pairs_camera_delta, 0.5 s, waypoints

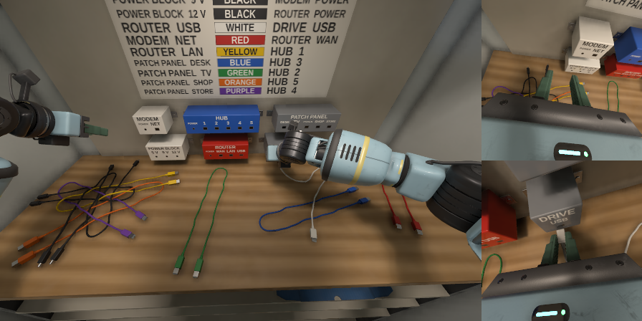R 139 -11 647, 0 10 99, 100 1 0, 15. L -394 -79 465, 5 -1 100, 100 7 -5, 34. Base. Head 0 40. Camera 481, 0 -77 -64

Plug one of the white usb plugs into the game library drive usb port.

R: position x=+1 y=-2 z=+1 rotation rx=+0.9 ry=+0.2 rz=+0.2 grip=-15 | L: position x=+0 y=+0 z=+2 rotation rx=-0.1 ry=+0.0 rz=+0.0 | base forward=+0 left=+0 turn_left=+0.0
